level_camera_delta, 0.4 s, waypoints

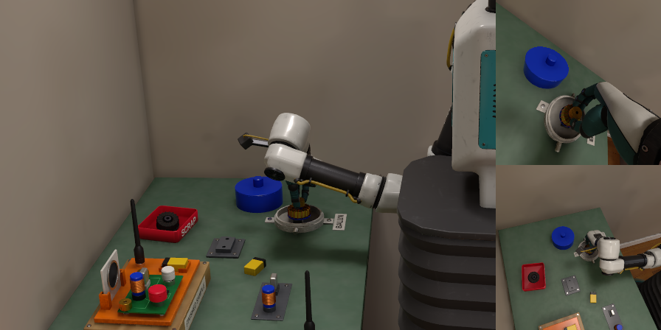R 62 771 1675, 0 100 0, 29 0 96, 22, tips 14 29 124, 24 67 125, 6 66 125, -10 42 56, -22 41 51. Base. Camera 827, -2 38 93, 100 6 0

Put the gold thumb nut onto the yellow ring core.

R501501501500427499509t501495500i500504500m500504500r500499501l501500500 B500500500
